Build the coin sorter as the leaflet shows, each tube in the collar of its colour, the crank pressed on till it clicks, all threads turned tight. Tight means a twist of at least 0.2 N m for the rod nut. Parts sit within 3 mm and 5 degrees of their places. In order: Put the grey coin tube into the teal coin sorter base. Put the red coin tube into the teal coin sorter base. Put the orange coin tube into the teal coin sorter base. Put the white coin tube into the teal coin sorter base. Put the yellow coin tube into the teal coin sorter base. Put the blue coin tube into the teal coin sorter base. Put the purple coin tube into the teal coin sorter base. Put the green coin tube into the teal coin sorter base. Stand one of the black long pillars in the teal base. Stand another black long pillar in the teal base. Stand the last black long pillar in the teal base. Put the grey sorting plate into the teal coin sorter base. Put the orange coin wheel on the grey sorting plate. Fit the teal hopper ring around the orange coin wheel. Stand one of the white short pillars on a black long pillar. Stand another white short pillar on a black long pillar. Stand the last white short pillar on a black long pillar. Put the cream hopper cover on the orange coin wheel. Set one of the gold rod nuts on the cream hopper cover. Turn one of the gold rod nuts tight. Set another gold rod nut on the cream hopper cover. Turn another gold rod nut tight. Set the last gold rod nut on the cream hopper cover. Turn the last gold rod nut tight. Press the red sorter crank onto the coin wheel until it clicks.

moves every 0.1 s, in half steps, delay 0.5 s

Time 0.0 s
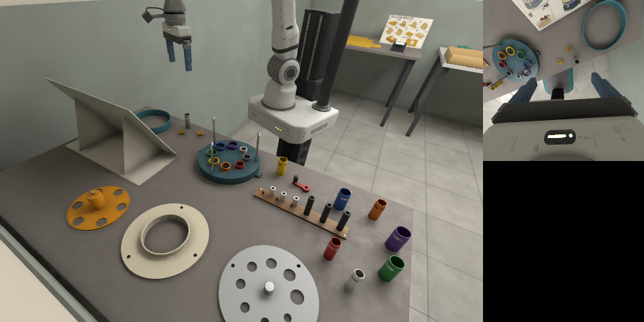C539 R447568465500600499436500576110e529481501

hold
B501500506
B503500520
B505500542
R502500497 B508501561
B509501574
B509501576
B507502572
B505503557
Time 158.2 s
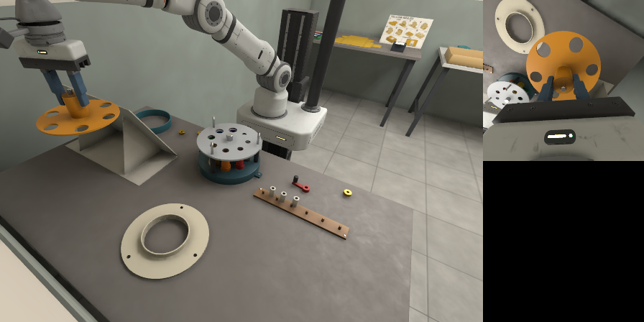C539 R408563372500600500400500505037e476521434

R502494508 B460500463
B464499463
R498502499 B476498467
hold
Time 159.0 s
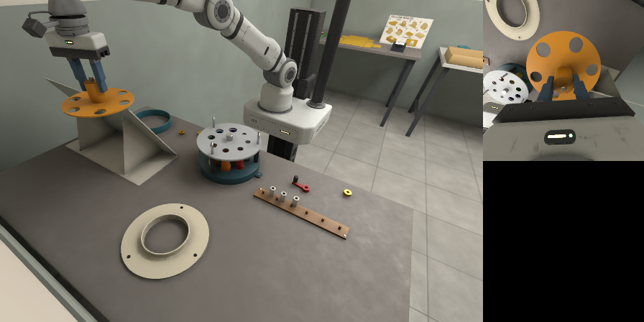C539 R410563394500600500401500512037e481522452

hold
hold
hold
R505484503 B500500500
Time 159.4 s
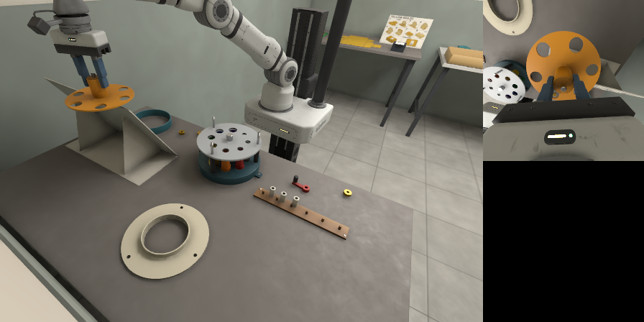C539 R407564400500600500401500515037e480522456

R514470504500502500500
R537460509500506500500
R563462515500510500500
R588474521500512500500
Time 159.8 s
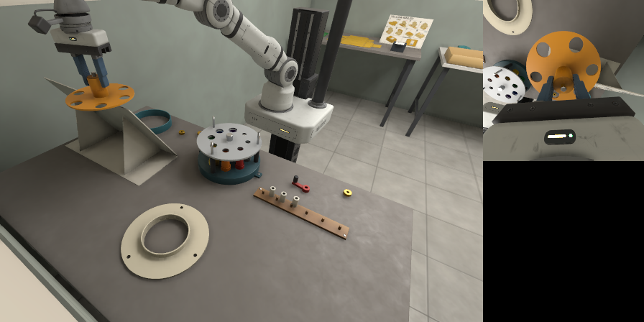C539 R407563401500600500401500515037e480522456

R605492524500514500500
R611510526500514500500
R609522524500514500500
R606528525500516500500
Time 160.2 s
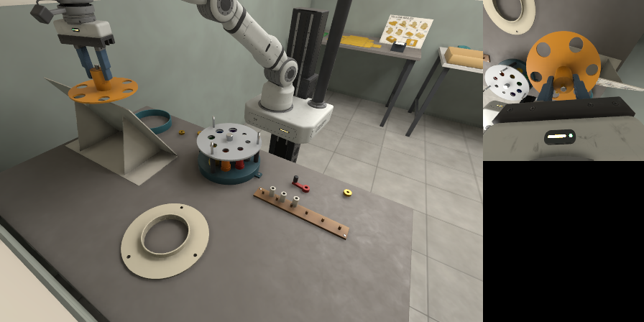C539 R412558402500600500402500518037e483518458

R605532524500516500500
R606534525501514498500
R606534525499514497500
R605532524498516499500
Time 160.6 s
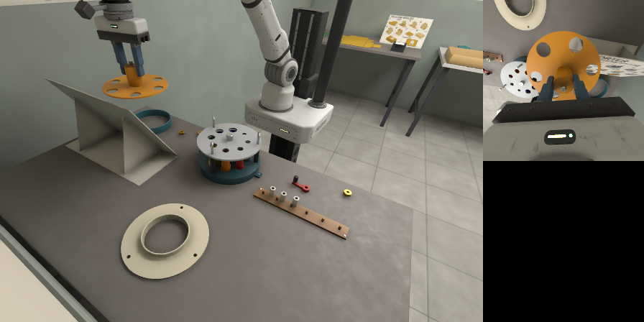C539 R430557406500600500404500527037e501498468

R605532524500516500500
R603538523500514500500
R599546523501514498500
R592556521501512498500
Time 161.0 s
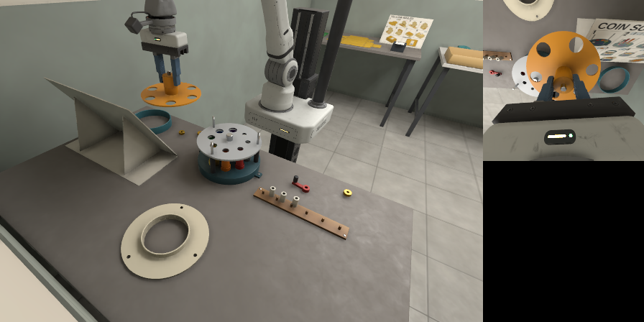C539 R455565412499600500408500538037e518487477

R585566519500512500500
R566576515500510500500
R545580511498506499500
R523576505
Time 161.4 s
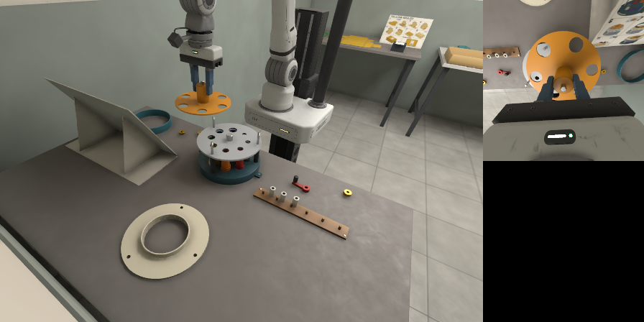C539 R477573417499600499413500549037e530482486

R508564502
R502544501
R500528500
R500514500
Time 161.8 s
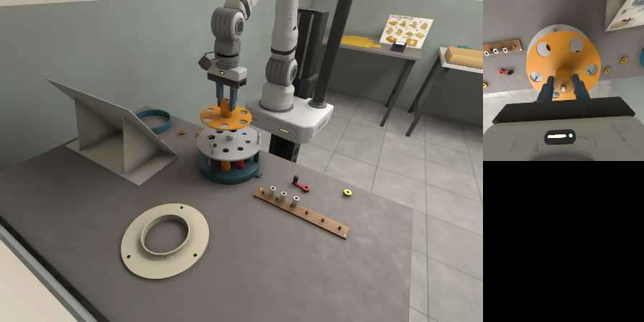C539 R492585421499600499417499555037e536481490

hold
hold
hold
R500500500
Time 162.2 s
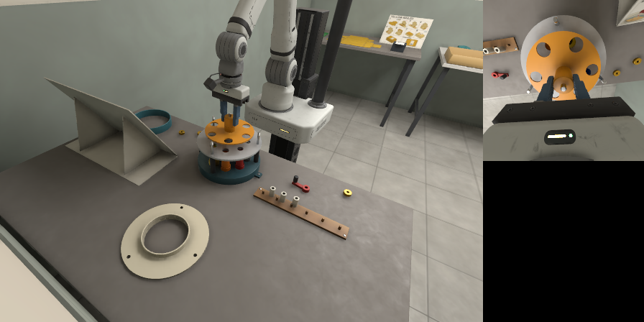C539 R495600421499600499417500556037e533482485

R500504500503500499500
R502508501
R500508500
R500508500
R500510500
